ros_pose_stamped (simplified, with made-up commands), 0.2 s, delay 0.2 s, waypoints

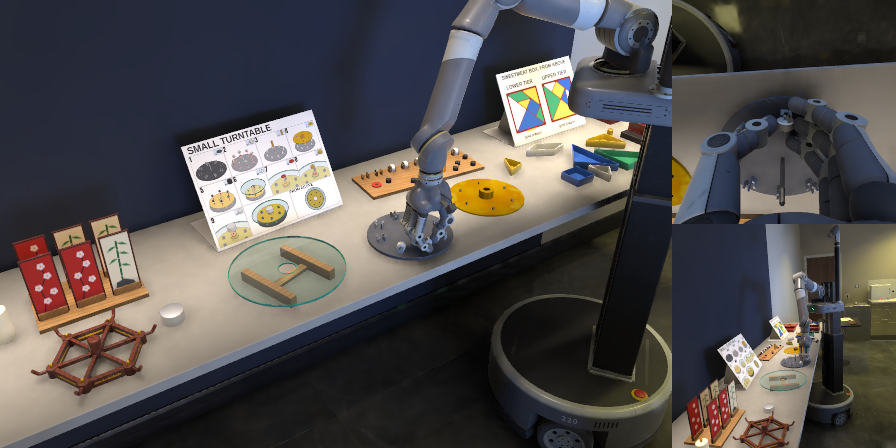R 443 429 47, 0 0 -100, 67 74 0, 19, tips 0 -20 175, 30 14 177, 0 22 179, -30 14 177. Base. Camera 79 1804 972, 35 -77 -53, -92 -40 -4
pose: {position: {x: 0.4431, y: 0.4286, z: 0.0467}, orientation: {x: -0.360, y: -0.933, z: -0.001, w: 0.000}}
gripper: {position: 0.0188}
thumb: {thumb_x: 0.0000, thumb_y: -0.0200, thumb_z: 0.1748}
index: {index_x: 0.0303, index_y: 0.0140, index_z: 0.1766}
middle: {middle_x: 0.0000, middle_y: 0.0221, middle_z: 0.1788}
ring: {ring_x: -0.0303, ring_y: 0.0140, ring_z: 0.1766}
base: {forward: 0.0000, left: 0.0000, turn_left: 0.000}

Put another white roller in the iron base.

pose: {position: {x: 0.4436, y: 0.4286, z: 0.0383}, orientation: {x: -0.359, y: -0.933, z: -0.001, w: 0.000}}
gripper: {position: 0.0049}
thumb: {thumb_x: 0.0000, thumb_y: -0.0144, thumb_z: 0.1731}
index: {index_x: 0.0303, index_y: 0.0138, index_z: 0.1766}
middle: {middle_x: 0.0000, middle_y: 0.0113, middle_z: 0.1756}
ring: {ring_x: -0.0303, ring_y: 0.0138, ring_z: 0.1766}
base: {forward: 0.0001, left: 0.0000, turn_left: 0.000}
